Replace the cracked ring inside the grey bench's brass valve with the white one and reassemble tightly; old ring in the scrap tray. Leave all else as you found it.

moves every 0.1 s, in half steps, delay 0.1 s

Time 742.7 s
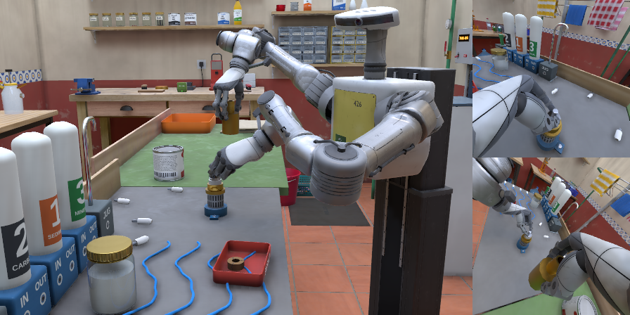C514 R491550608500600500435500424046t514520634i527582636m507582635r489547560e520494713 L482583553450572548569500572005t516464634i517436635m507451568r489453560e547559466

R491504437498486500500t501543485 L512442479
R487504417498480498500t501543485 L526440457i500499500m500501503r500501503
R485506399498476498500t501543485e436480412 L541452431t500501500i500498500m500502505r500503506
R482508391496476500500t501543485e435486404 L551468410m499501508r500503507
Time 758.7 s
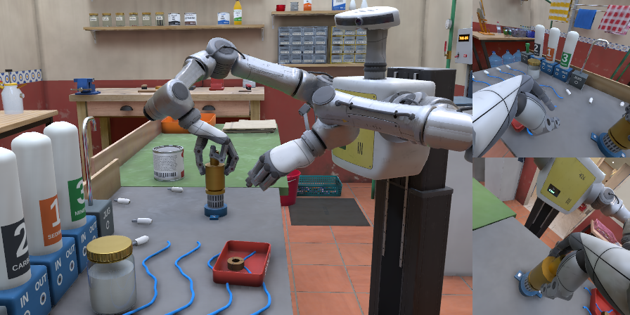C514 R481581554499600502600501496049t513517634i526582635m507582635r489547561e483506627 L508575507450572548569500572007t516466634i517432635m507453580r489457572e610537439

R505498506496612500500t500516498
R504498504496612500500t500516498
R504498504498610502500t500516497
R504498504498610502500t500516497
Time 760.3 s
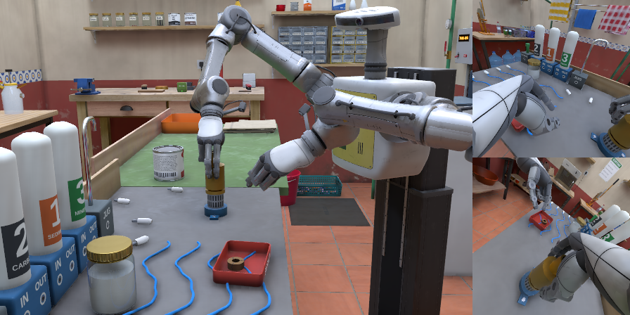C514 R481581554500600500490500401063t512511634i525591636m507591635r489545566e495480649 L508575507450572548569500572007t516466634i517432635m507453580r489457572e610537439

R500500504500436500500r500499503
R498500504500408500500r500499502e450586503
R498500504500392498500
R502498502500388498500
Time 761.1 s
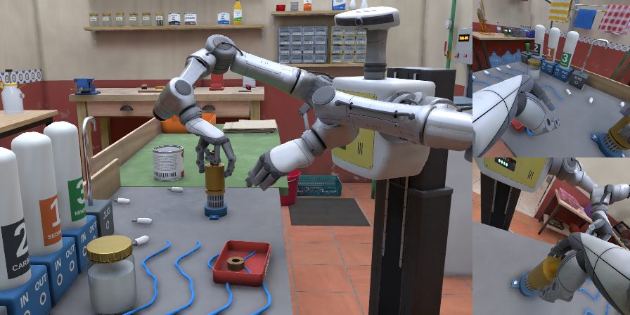C514 R481581554500600499592500461063t512511634i526591636m507591635r489543571e482504638 L508575507450572548569500572007t516466634i517432635m507453580r489457572e610537439

R504500502502388500500
R502500502502388500500
R502498502502390502500e530496410
R504496502502388502500
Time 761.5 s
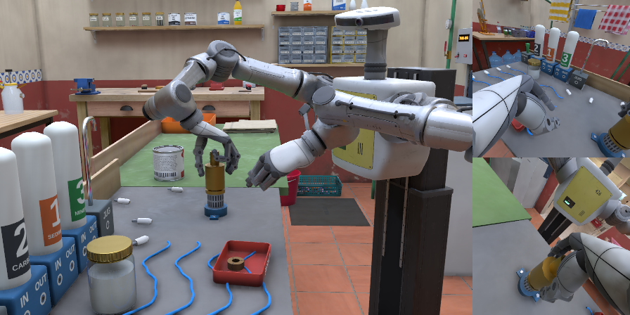C514 R481581554501600499591500542063t512511634i526591636m507590635r489543571e485509618 L508575507450572548569500572007t516466634i517432635m507453580r489457572e610538439

R504496502502388502500
R502498502502388502500
R502498504500388502500
R502498504500388502500e527452489
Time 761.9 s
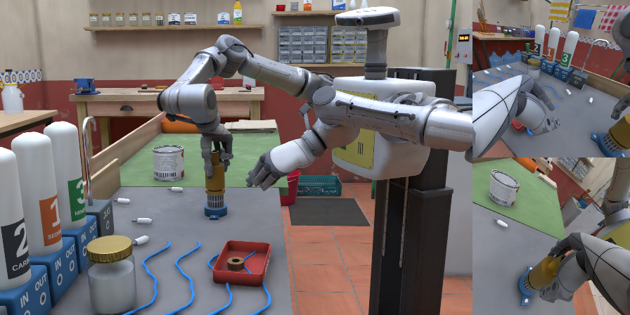C514 R481581554501600500532500595063t512511634i526591636m507590635r489543571e491504607 L508575507450572548569500572007t516466634i517432635m507453580r489457572e610538439

R502496504500388502500
R502496502500388502500
R500498502500388502500
R500496504500388502500
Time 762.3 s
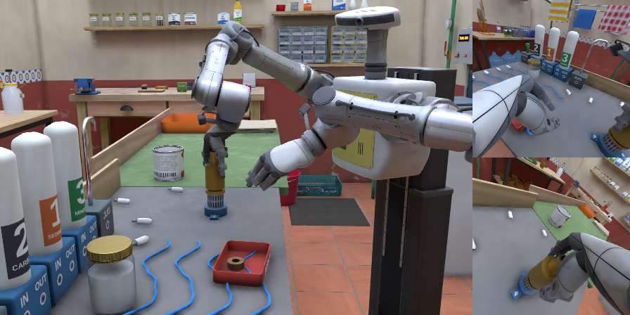C514 R481581554501600500452501588063t512511634i526591636m507591635r489543571e495494609 L508575507450572548569500572007t516466634i517432635m507453580r489457572e610538439

R502496504500388502500e497466563
R502496502498388500500
R502498502498390500500e483488588
R502498504498390500500
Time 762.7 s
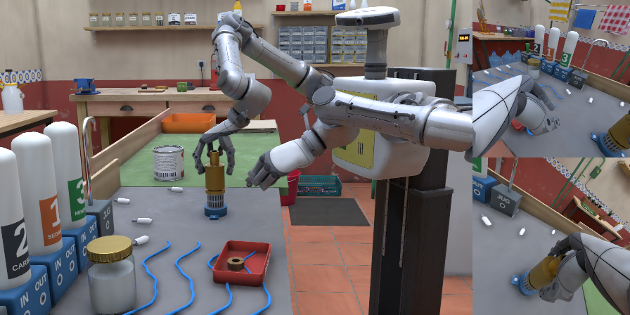C514 R481581554500600501403500523063t512511634i526591636m507591635r489543571e494487622 L508575507450572548569500572007t516466634i517432635m507453580r489457572e610538439

R502500504500390498500
R500498504500390498500e478528609
R500498504498398498500
R502498504496408498500
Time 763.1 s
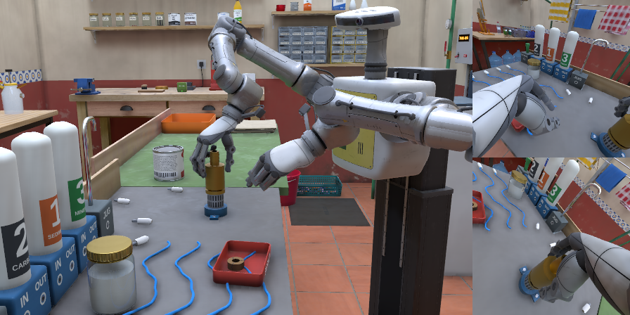C514 R481581554500600502417501444063t512511634i526591636m507590635r489543571e490489644 L508575508450572548569500572007t516466634i517432635m507453580r489457572e610538439

R500498504496420498500t500503500i500497500m500497500
R498498502498434498500t501505500i500495500m500495500
R498498500496454498500i500495500m500495500
R500500502496478498500t501504500i500495500m500495500
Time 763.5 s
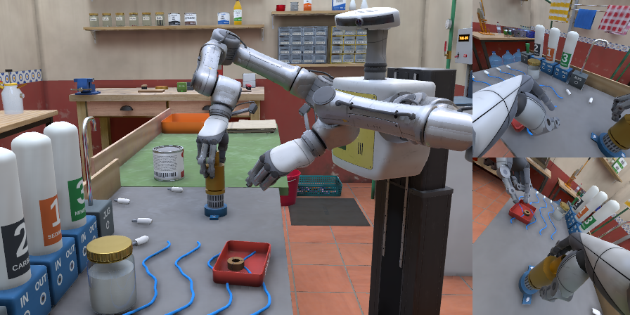C514 R481581555499600501463501407058t512513634i526588636m507588635r489543571e485499658 L508575508450572548569500572007t516466634i517432635m507453580r489457572e610538439

R502498502498494498500t501504500i500495500m500495500
R502498502t501504500i500495500m500495500
Rt500501500i500499500m500499500
R502498504500506498500t500506499i499497499m500497499r500500499e502492496
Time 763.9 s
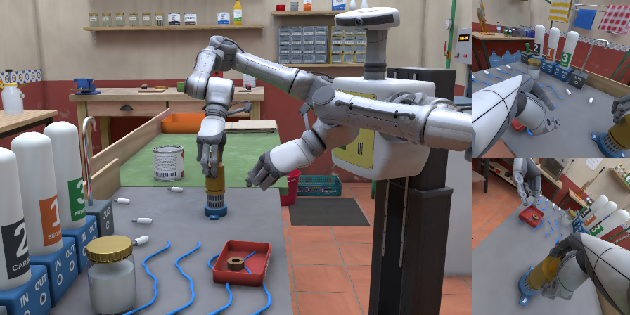C514 R481581554499600500473500404051t513517634i526584636m507583636r489543571e484503661 L508575507450572548569500572007t516466634i517432635m507453580r489457572e610538439

R502498504500522498500t501512498i499495499m500495498r500500497
R504500504500540500500t501514498i499493499m500493498
R504500504502560500500t500513498i499492499r500500497e515454456
R504498502502576500500t500513498i499491499m500491498r500500497e510468445
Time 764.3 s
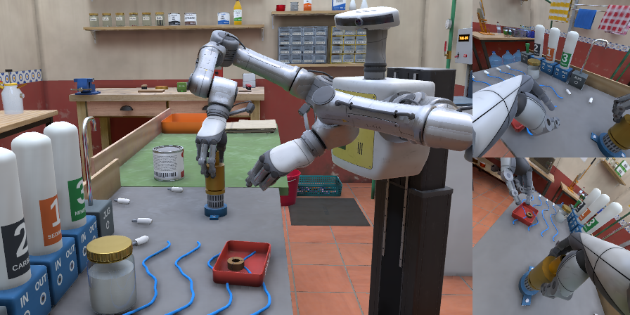C514 R481581555500600500459500409049t513519634i526584635m507583635r489543569e486497658 L507575508450572548569500572007t516466634i517432635m507453580r489457572e610537439

R502498502500592502500t500513498r500500497
R502498502500604502500t500513498r500501497
R502498502502610502500t500513498r500501497
R502498502502612502500t500514498r500501497e521486383
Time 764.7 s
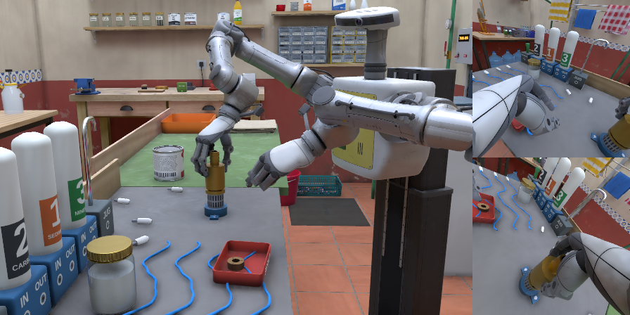C514 R481581554501600499412501452048t513519634i526583635m507583635r489543565e489490644 L508575508450572548569500572007t516466634i517432635m507453580r489457572e610538439

R502498504502612502500t500514498r500501497
R504498504502612502500t500514498m500493499
R504500504502612500500t500514498r500501498e520516403
R502498504502612500500t500514498r500502499
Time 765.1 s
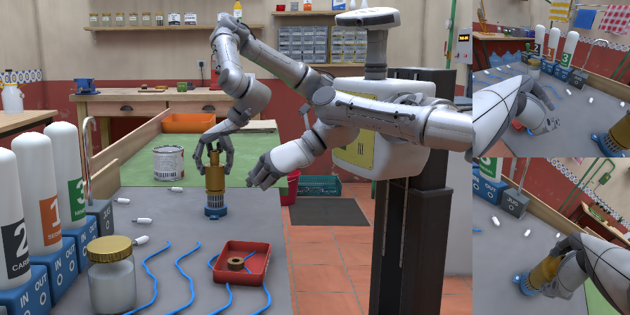C514 R481581554500600499405501533048t513518634i526583635m507583635r489545561e493489622 L508575507450572548569500572007t516466634i517432635m507453580r489457572e610538439

R502498504502612500500t500514498e507534431
R502500504502610500500t500515498
R502498504500610500500t500515498i499493499m499493498
R502498504500610500500t500515498
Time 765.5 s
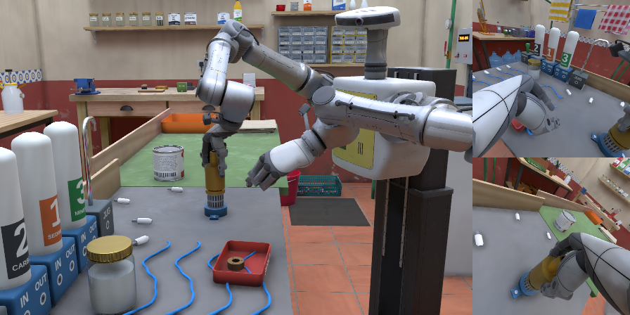C514 R481581554500600500461500592048t513518634i526583635m507582636r489547560e495495608 L508575507450572548569500572007t516466634i517432635m507453580r489457572e610538439

R502500504500610500500t500515498
R502500504500610500500t500515498e477548507
R502498504500610500500t500515498
R502498504500610500500t500515497
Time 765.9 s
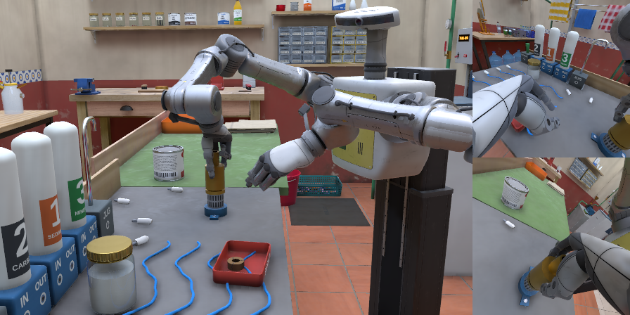C514 R481581554500600500540500591048t513518634i526582635m507582635r489547560e490505607 L507575507450572548569500572007t516466634i517432635m507453580r489457572e610538439

R502500504498610500500t500515497
R502500504498612500500t500515497
R503498506498610500500t500515498
R502498504498610500500t500515498
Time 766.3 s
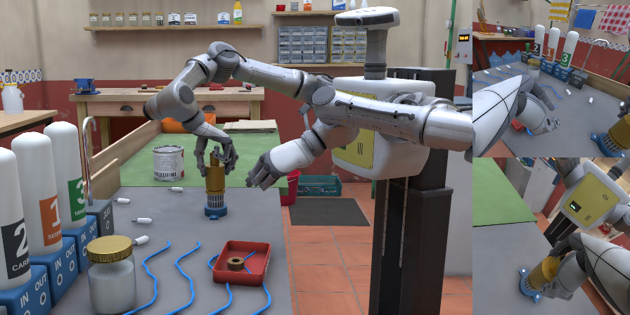C514 R481581554499600501595500532048t513517634i526582635m507582635r489547560e484510619 L508575507450572548569500572007t516466634i517432635m507453580r489457572e610537439

R502498504498612500500t500516498
R503498506496612500500t500516498
R503498506496610500500t500516498e508464596
R502498504498612500500t500515498
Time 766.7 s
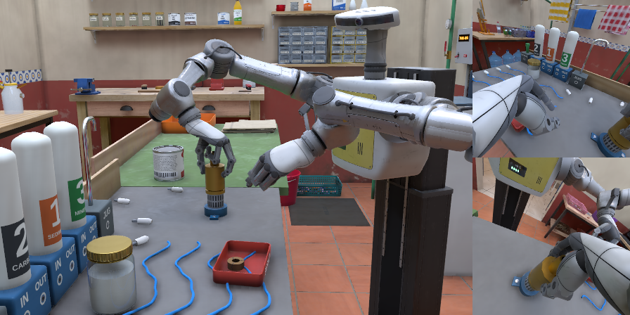C514 R481581554500600501588501453048t513518634i526582635m506582635r489547560e481507640 L508575507450572548569500572007t516466634i517432635m507453580r489457572e610537439

R504498504498612502500t500515498
R504498504496610502500t500514498m500494499
R505498506496594502500t500507499i500497499m500497499
R505498506498570502500t500500499i500501500m499500500
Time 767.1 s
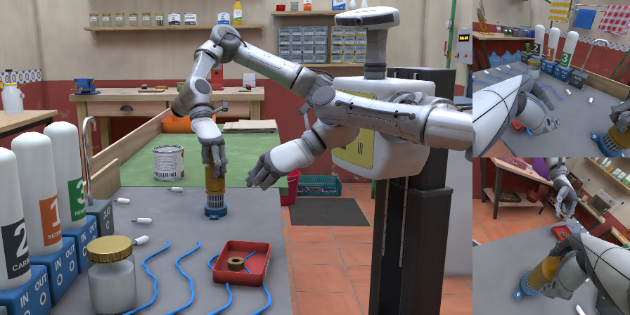C514 R481581554501600501525501403048t513518634i526582635m506582635r489547560e488493653 L508575508450572548569500572007t516466634i517432635m507453580r489457572e611537439

R504498504500540502500t500499500m500500499
R504498504500516502500t500499500m500501500
Rt500499500i500501500
Rt500499500m500501500
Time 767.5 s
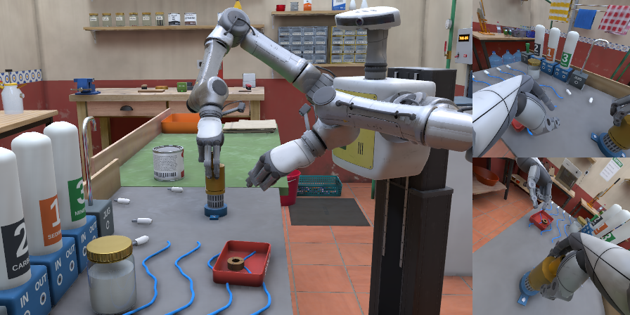C514 R481581554501600501490501401052t513516634i526584635m506584635r489547560e494482650 L508575507450572548569500572007t516466634i517432635m507453580r489457572e610537439

Rt499495500i500505500m500505500r500499501
Ri500507500m500507500r500498505
Ri500505500m501505500r500497507
R502498502498494502500t500499500i500501500r500498507
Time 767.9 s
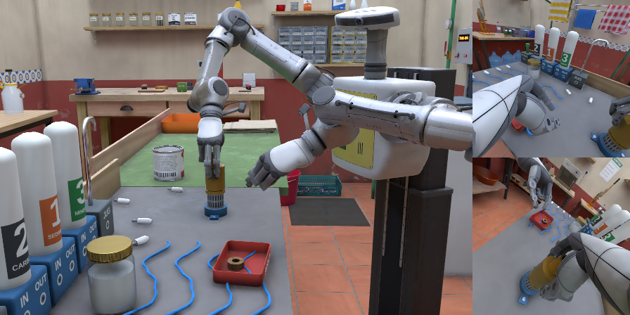C514 R481581555501600501490501401060t512512634i526589635m506589635r489546562e494482650 L508575508450572548569500572007t516466634i517432635m507453580r489457572e610537439

R502498502498480502500m500499500r500499506
R500498504500458500500m500499500
R500498504500426500500
R500500502500404500500r500500501
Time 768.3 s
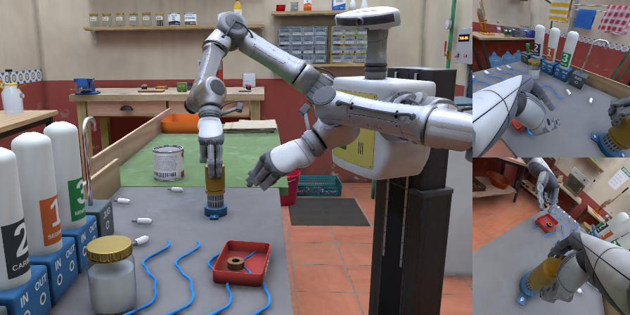C514 R481581554500600500506500400063t512511634i526590635m507590635r489543570e491487653 L508575507450572548569500572007t516466634i517432635m507453580r489457572e610538439

R498500502500396498500
R500498502500394498500
R504498502500392498500e481548416
R504498502500392500500
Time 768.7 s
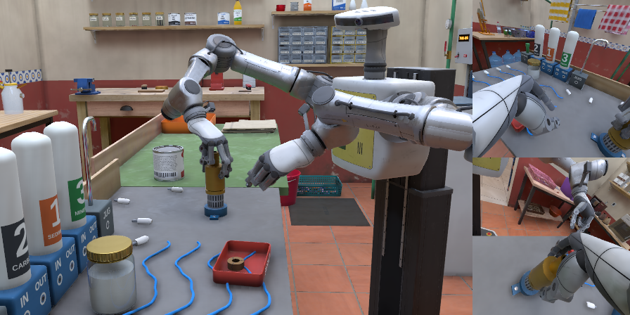C514 R481581555499600500571500430063t512511634i526590635m507590635r489543571e482504648 L507575508450572548569500572007t516466634i517432635m507453580r489457572e610537439

R504498500502394500500
R502500502502394500500
R502500502502392500500
R502498502502392502500
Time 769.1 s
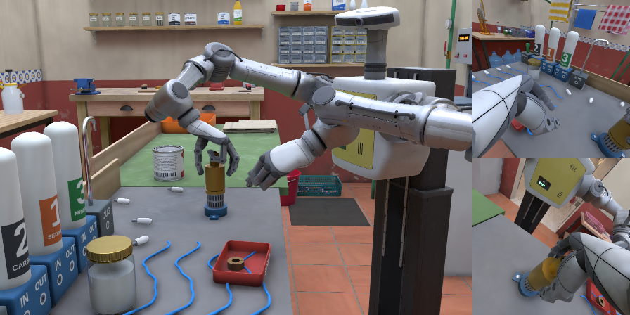C514 R481581555500600499600500501063t512511634i526590635m507590635r489543571e481511629 L508575507450572548569500572007t516466634i517432635m507453580r489457572e610537439

R504496502502394502500
R504496502502394502500e532484424
R502498502502394502500
R502498502502392504500e541454447
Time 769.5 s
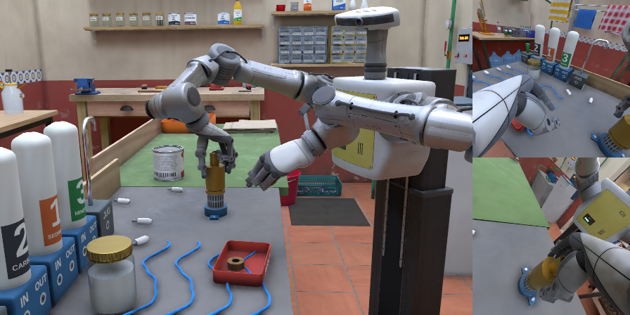C514 R481581554501600499570500572063t512511634i526590635m507590635r489544571e486510612 L508575507450572548569500572007t516466634i517432635m507453580r489457572e610538439

R502498502502392502500e540446461
R502496504502394502500
R502496504500394502500
R500498504500392502500e518454514
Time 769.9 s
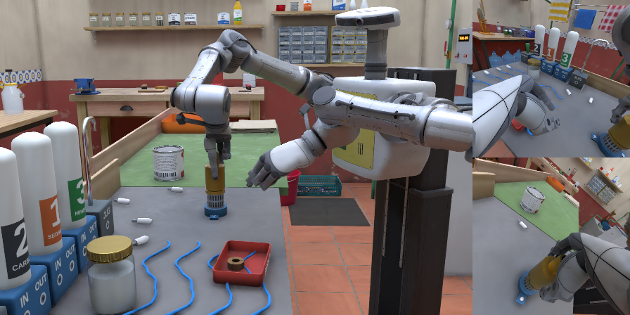C514 R481581554501600500498500600063t512511634i526590635m507590635r489544571e493500606 L508575507450572548569500572007t516466634i517432635m507453580r489457572e610538439

R500498504500392502500
R502496502500394500500
R502496502500394500500
R502496502498394502500
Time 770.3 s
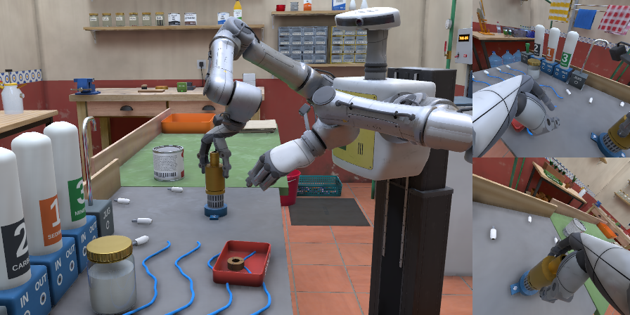C514 R481582554501600500427500569063t512511634i526590635m507590635r489544571e495491612 L508575507450572548569500572007t516466634i517432635m507453580r489457572e610538439

R502498504498396500500
R502498504500396500500
R500498504500396500500
R500498504498394498500
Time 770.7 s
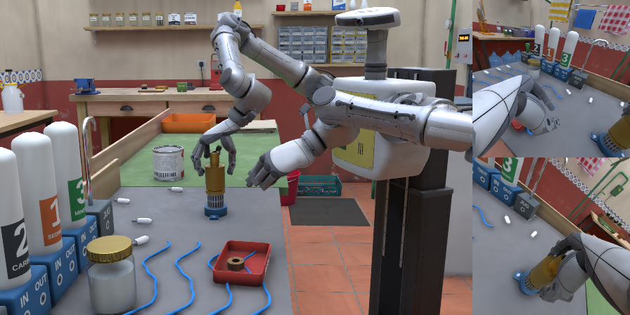C514 R481581554500600501400500497063t512511634i526590635m507590635r489544571e492487629 L508575507450572548569500572007t516466634i517432635m507453580r489457572e610538439

R500500504498394498500e475530607
R500500504498404498500t501503500i500497500m500497500
R500498502496426498500t501505500i500495500m500495500
R500498502496452498500t501505500i500495500m500495500
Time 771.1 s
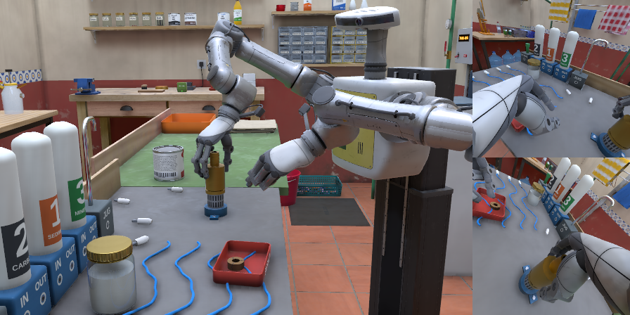C514 R481581555500600502430501429062t512512634i526590635m507590635r489544571e488492650 L508575508450572548569500572007t516466634i517432635m507453580r489457572e610537439

R500498502498478498500t501504500i500495500m500495500
Rt501504500i500495500m500495500
Ri500499500m500501500
Rt500501500i500499500m500499500
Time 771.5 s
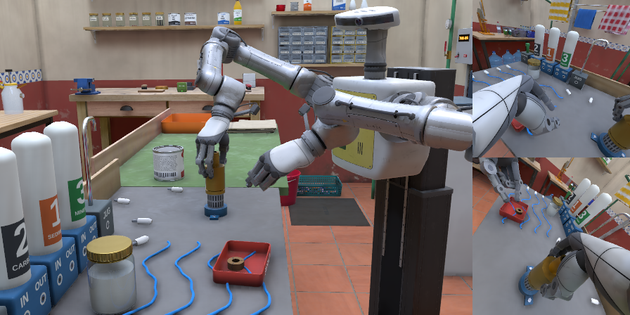C514 R481581554500600500448500415051t513517634i526584635m507584635r489544571e486496656 L508575507450572548569500572007t516466634i517432635m507453580r489457572e610537439

R502498504500506500500t500507500i499497500m500496499r500500498
R502498504500522500500t501512498i499493499m500493498r500500497
R502500504500544500500t501513498i499492499m500492498r500500497
R502500502500576500500t501514498i499491499m500491498r500500497e515466430
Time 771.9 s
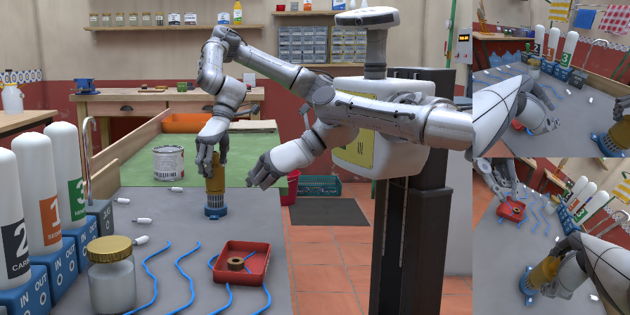C514 R481581555500600500442500419050t513518634i526584636m507584635r489544570e487495654 L508575508450572548569500572007t516466634i517432635m507453580r489457572e610537439

R502500502500600500500t500513498r500500497
R502498502500610502500t500513498r500500497
R502498502502610502500t500513498r500501497e522484385
R502500504502610502500t500514498r500501497
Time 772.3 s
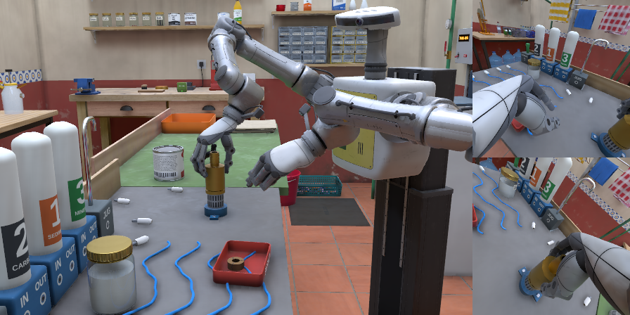C514 R481581554501600499404500471049t513519634i526583635m507584635r489544566e490489637 L508575507450572548569500572007t516466634i517432635m507453580r489457572e610538439

R502500504502610502500t500514498r500501497
R502498504502610500500t500514498r500501497
R502500504502610500500t500514498e510530422
R502500504502610500500t500514498r500501498
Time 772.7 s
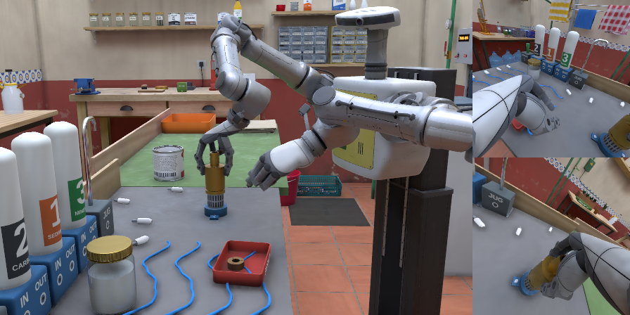C514 R481581554500600499413500550049t513518634i526583636m507583635r489545562e494490617 L508575507450572548569500572007t516466634i517432635m507453580r489457572e610538439

R502498504500608500500t501515498m499493499r500501499
R502500504500608500500t501515498
R502500504500608500500t501515498e495540470
R502500504500608500500t501515498e496530480
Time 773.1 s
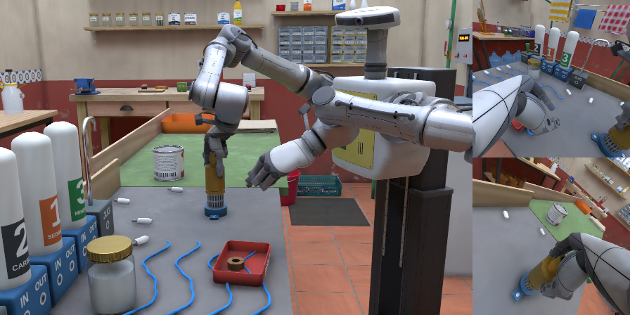C514 R481581554500600500477500597049t513518634i526582636m507583635r489546560e493498607 L508575507450572548569500572007t516466634i517432635m507453580r489457572e610538439

R502498504500608500500t501515498i499493499
R502500504500608500500t501515498
R502500504500608500500t501515498e472534535
R502498504498608500500t501515498
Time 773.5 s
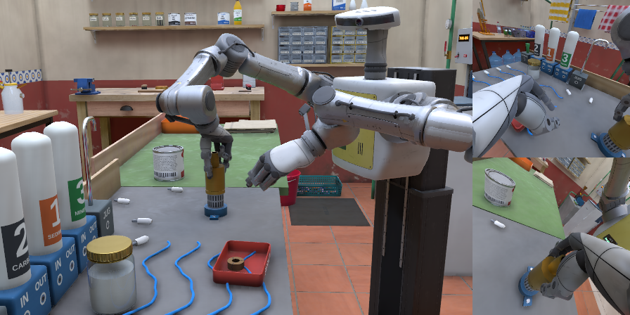C514 R481582554500600501554500584049t513518634i526582636m507582635r489546560e490505608 L508575507450572548569500572007t516466634i517432635m507453580r489457572e610538439

R502500504498610500500t501515498
R503500506498610500500t501515498
R503500506498610500500t501515498i499494499
R502500504498610500500t501516497
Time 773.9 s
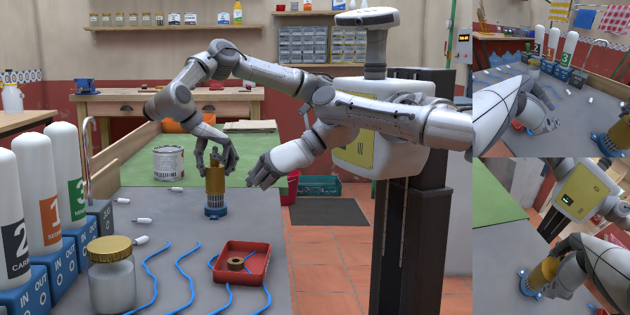C514 R481582554499600501598500519049t513517634i526581635m507583635r489546560e484507621 L508575507450572548569500572007t516466634i517432635m507453580r489457572e610537439

R502498504496602500500t501516497
R503498506496580498500t501516497
R503498506496554500500t501516498
R500498502498528500500t501516498i497496499
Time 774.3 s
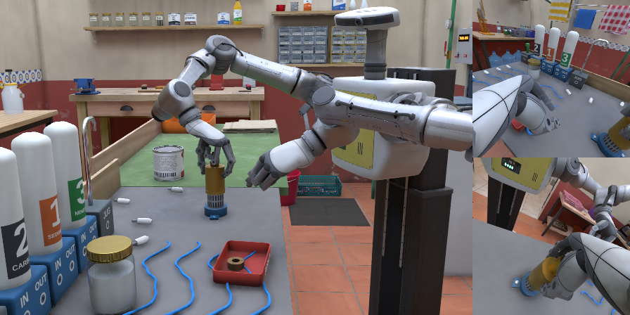C514 R481582555500600501588500452048t513517634i528580635m507583636r489546560e483504640 L508575508450572548569500572007t516466634i517432635m507453580r489457572e611537439

R500498498t501516498
Rt501515498m499491498
Rt501515498
Rt502523496i497493499m499487497r500500501
